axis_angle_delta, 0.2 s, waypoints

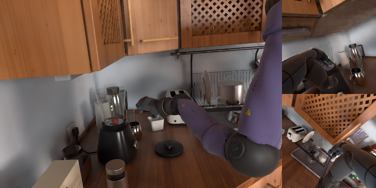R 414 13 571, 0 0 -100, 100 0 0, 83, tips 17 -11 104, 26 92 107, 7 92 107. L 361 593 225, 60 28 -74, -25 -82 -51, 37, tips 17 -14 105, 26 -67 107, 7 -67 107. Camera -419 544 512, 96 9 -26, 7 -99 -8

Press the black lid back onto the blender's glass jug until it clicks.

right position: 0.0 0.0 0.0; rotation: 0.76 -0.65 -0.07 0.1
left position: 0.2 -2.1 -4.4; rotation: -0.77 -0.61 -0.16 9.3; gripper: 3.7; thumb: 0.0 0.0 0.0
